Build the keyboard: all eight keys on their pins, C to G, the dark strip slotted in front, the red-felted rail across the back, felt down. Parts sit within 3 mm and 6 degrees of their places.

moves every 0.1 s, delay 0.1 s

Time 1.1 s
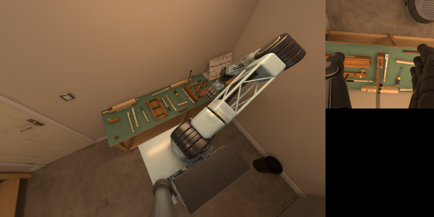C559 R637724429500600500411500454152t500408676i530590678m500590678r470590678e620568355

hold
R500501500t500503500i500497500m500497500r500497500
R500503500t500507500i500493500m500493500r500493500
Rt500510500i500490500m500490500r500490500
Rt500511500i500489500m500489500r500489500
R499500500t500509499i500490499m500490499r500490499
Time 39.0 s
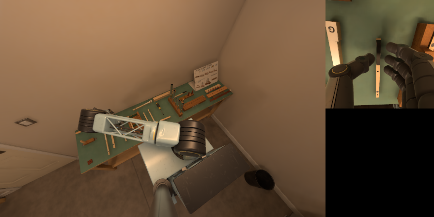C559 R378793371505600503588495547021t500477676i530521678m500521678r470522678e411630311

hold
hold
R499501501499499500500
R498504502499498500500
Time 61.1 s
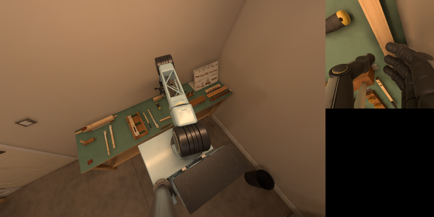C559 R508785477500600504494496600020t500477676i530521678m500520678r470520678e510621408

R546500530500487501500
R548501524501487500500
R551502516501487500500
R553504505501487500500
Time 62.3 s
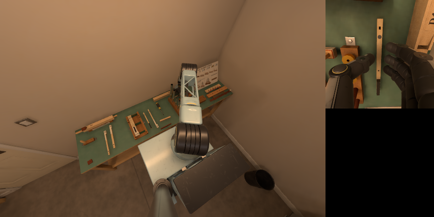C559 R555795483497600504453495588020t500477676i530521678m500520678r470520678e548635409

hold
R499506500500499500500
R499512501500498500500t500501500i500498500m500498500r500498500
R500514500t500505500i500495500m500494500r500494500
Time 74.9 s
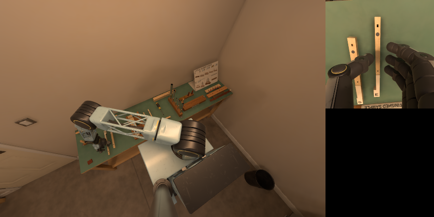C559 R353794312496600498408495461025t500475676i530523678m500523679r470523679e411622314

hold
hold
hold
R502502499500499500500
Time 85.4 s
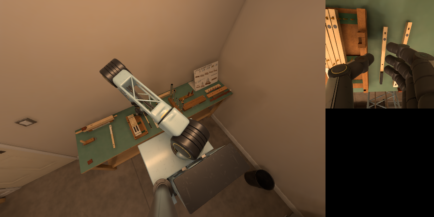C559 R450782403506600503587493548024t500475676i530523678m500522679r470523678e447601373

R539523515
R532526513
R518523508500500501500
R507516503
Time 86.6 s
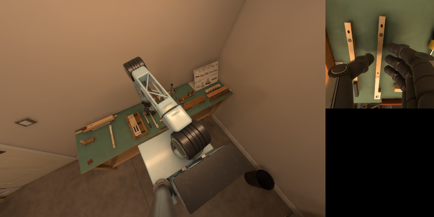C559 R466795410504600502588495547024t500475676i530523678m500523679r470523678e461612387

R500510501t500503500i500498500m500497500r500497500
R500511500t500506500i500495500m500494500r500494500
R500509500m500494500
Rt500506500i500495500m500493500r500494500
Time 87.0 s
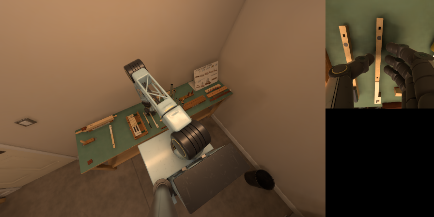C559 R466799410505600502589495546018t500478676i530520678m500519679r470519679e461617387

Rt500506500i500495500m500493500r500494500
R500500500t500506500i500495500m500493500r500494500
Rt500501499i500495500m500498499r500494499
Rt500502499i500499500m500496499r500498499
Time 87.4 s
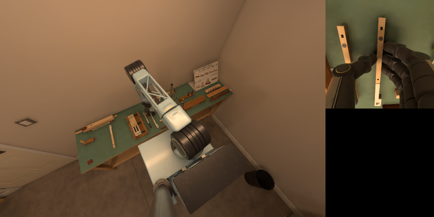C559 R466800410504600502589495546009t500482677i530515678m500514680r470514679e461617387

Rt500509496i500497498m500493497r500495498
Rt500517493i500494497m500490496r500493497
Rt500522490i500491496m500488495r500490496
Rt500521491r500490496
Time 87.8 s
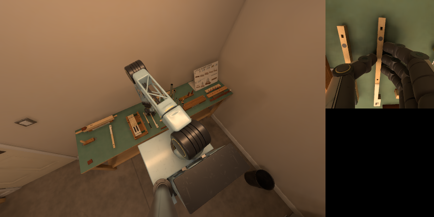C559 R466800410504600502589495546007t500483676i530514678m500513679r470513678e461617387

hold
R500498500i500490496
R499491500
R496483498
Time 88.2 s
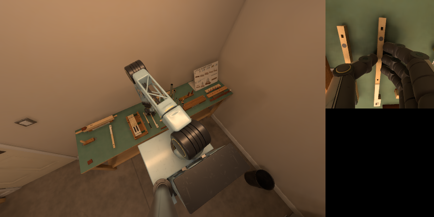C559 R466800410504600502589495546006t500484676i530514678m500513679r470513678e461616387

R487473494
R476467490500500499500
R467467485
R463472483501499499500
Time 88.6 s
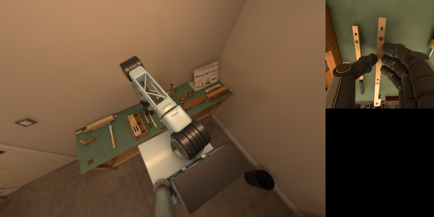C559 R458788407505600503589495546006t500484676i530514678m500513679r470513678e452604378

R461479482
R459485483500500499500
R456492481500500498500
R454497480
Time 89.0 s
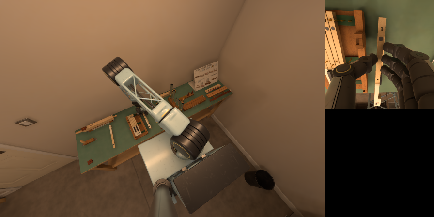C559 R441779399506600503589494546006t500484676i530514678m500513679r470513678e435600359

R456504480500499499500
R460509482
R474513489
R489513495501500500500
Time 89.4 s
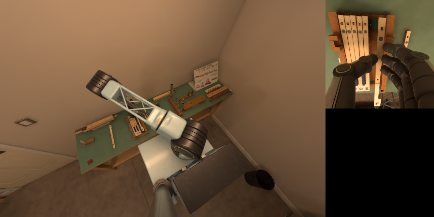C559 R423781392507600503588492547006t500484676i530514678m500513679r470513678e424607344

R499508500
R501503500
hold
hold
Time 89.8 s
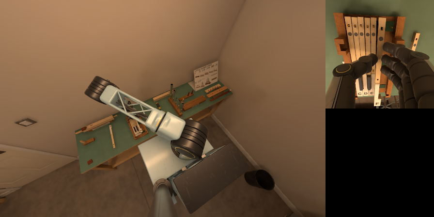C559 R421785391507600504588492547006t500484676i530514678m500513679r470513678e423609343

hold
R501501500499498500500
R500503500
R500505500
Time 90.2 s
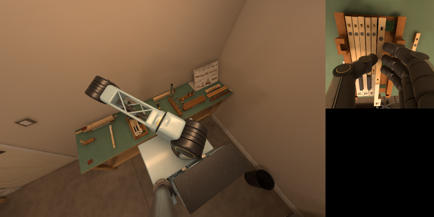C559 R422785391507600504587492548006t500484676i530514678m500513679r470513678e424610344

R500505500500499500500
R500505500
R500505500
R501505500
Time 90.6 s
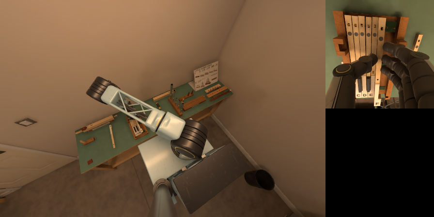C559 R421787391507600504587492549006t500484676i530514678m500513679r470513678e424612345

R501505500
R500505500e497508496
R500505500e497508496
Re499504499
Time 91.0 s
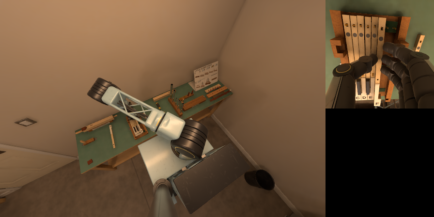C559 R421790391507600504587492549006t500484676i530514678m500513679r470513678e423614344

hold
hold
Rt500510496i500495498m500494498r500494498
R500499500t500501500i500499500m500499500r500499500
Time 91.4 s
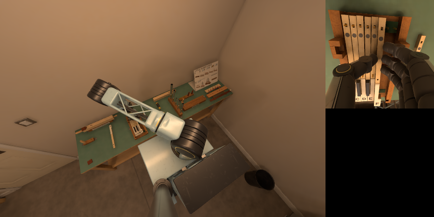C559 R421790391507600504587492549006t500484676i530514678m500513679r470513678e423614344

Rt500499500i500501500m500501500r500501500
R500499500
Rt500500499i500501499m500501499r500501499
Rt500499500i500501500m500501500r500501500
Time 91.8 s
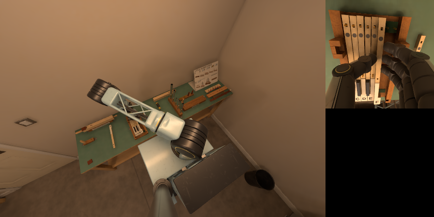C559 R421790391507600504587492549010t500481676i530516678m500515679r470514679e423614344

Rt500496500i500505500m500505500r500505500
Ri500504501m500506500r500506500
Rt500497500i500503500m500504499
R500498500t500500499i500499500m500501499r500501500
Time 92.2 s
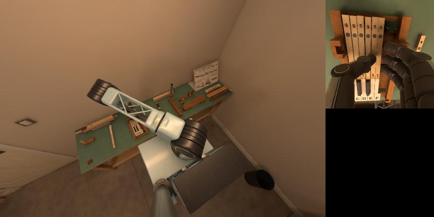C559 R421790391507600504587492549017t500479676i530519678m500519679r470518678e423614344

R499491499t500497500i500503500m500503500r500503500
R495483497t500494500i500506500m500506500r500506500
R481480489500501500500t500493500i500507500m500507500r500507500
R466482481500502500500
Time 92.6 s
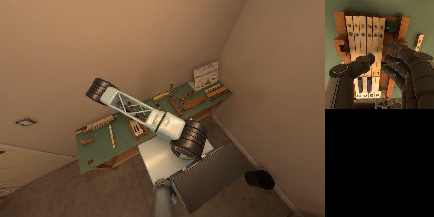C559 R420785390507600504587492549024t500476676i530522678m500523678r470523678e421609340

R456487476500502500500m500502500
R455493476
R455497476500501500500
R455498476499502501500
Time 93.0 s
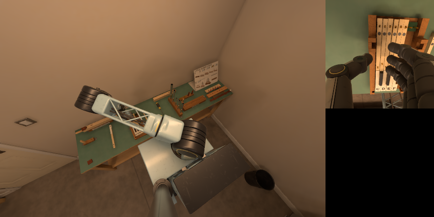C559 R401780380507600503588492547031t500472676i530526678m500526678r470526678e414611322

R455500476
R455502476500501501500
R455504476500502501500
R455505476500502501500
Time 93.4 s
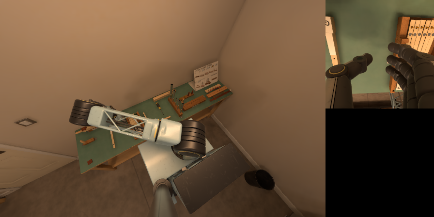C559 R381780370506600503589494545031t500472676i530526678m500526678r470526678e410617309

R456509477
R456512477500501501500
R460519478500502501500
R466524482500502501500
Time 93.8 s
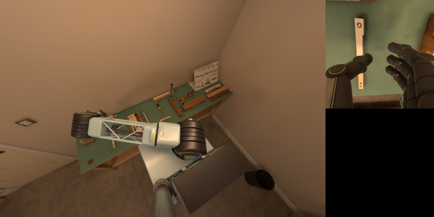C559 R362784360506600502590494542031t500472676i530526678m500526678r470526678e409631301

R480525489
R492520497
R499512501e502513501
hold
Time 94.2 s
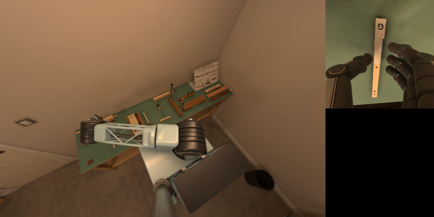C559 R354794355506600502591494541031t500472676i530526678m500526678r470526678e410642300

hold
hold
hold
hold
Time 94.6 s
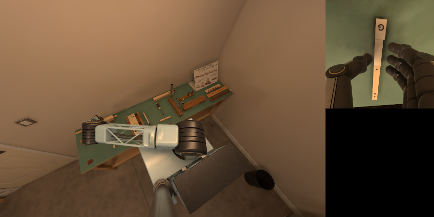C559 R354795356505600502591494541031t500472676i530526678m500526678r470526678e410642300

R500506499500502500500
R500512498500503500500t500501500i500498500m500498500r500498500
R500513499t500505500i500495500m500495500r500494500
R499509500500501501500m500495500
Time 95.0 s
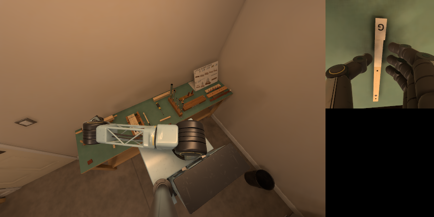C559 R354798355505600502592494539030t500472676i530525678m500525678r470526678e411646300

R501505500t500505500i500495500m500495500r500494500
Rt500505500i500495500m500495500r500494500
Rt500505500i500495500m500495500r500494500
Rt500505500i500495500m500495500r500494500
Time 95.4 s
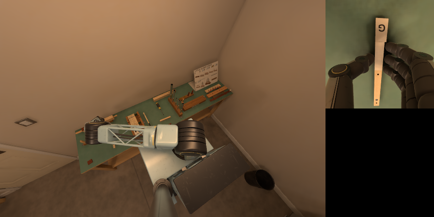C559 R354800355505600502592495538018t500478676i530519678m500519678r470519678e411647301

Rt500499500i500495500m500494500r500499500
Rt500504498i500498499m500498499r500497498
Rt500512495i500495497m500495497r500494497
Rt500519492i500493496m500493496r500491496
